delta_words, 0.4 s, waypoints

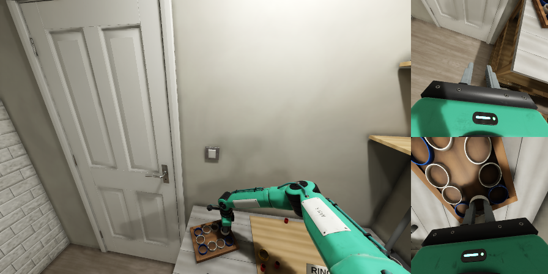R 112 791 595, 0 100 0, 1 0 100, 20. L -328 741 175, -1 73 68, 100 1 1, 30. Base. Camera 1604, 0 35 94, 100 0 0

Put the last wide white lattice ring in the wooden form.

R right 1 down 2 near 1 open 5 L right 0 B500500500
